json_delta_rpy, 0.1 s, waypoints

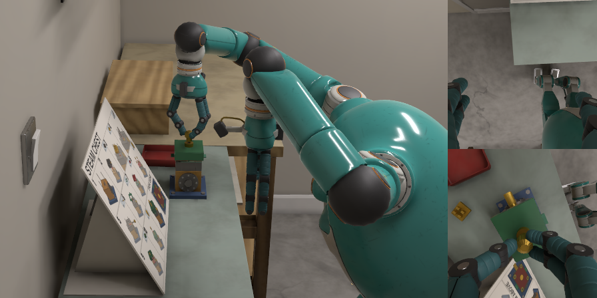R 479 -155 159, -1 -1 -100, -96 28 0, 11, tips 0 -14 145, 12 12 146, -12 15 147. L 316 309 220, 0 -1 -100, 0 -100 1, 126, tips 0 75 145, 12 -74 147, -12 -74 147. Camera 350 1574 792, 2 -93 -36, -100 -4 4

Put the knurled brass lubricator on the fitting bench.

{"right": {"position": {"x": 0.3, "y": 1.8, "z": 1.8}, "rotation": {"roll": 0.5, "pitch": 0.3, "yaw": 31.7}, "grip": 0.00, "thumb": {"thumb_x": 0.0, "thumb_y": 12.9, "thumb_z": -5.2}, "index": {"index_x": 0.0, "index_y": -7.3, "index_z": -2.4}, "middle": {"middle_x": 0.0, "middle_y": -9.5, "middle_z": -3.4}}, "left": {"position": {"x": 0.3, "y": -0.4, "z": -0.5}, "rotation": {"roll": 0.4, "pitch": 0.1, "yaw": 0.0}}}
